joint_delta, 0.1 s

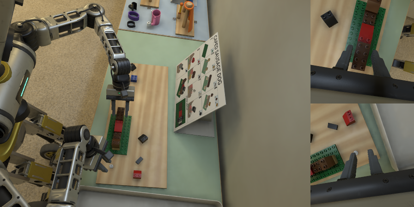R joints 80 48 -90 136 -121 95 103, 363 -165 102, 36 -10 -93, -27 -96 0, 26. L joints 84 45 -94 111 -85 60 -30, 402 68 91, -1 -45 -89, -100 4 0, 43. Torso joints 324. Base. Camera 445 -465 947, 10 56 -82, 99 -3 11

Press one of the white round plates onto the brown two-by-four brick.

R473455480478461500528500 L520525505536480502598483
